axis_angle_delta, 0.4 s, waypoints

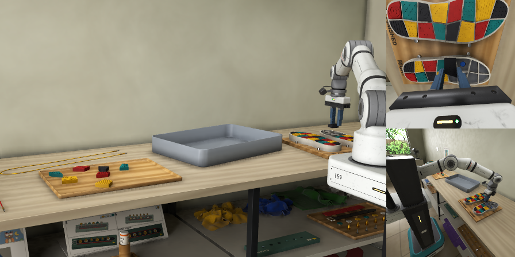R -358 -600 108, 0 -1 -100, 1 -100 1, 30. Base. Camera 1246 1017 492, -47 -86 -19, -88 47 1

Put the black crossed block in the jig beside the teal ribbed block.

position: -1.7 -0.2 -2.6; rotation: 0.01 0.02 1.00 5.7; gripper: 2.6
base: 0.0 0.0 0.0
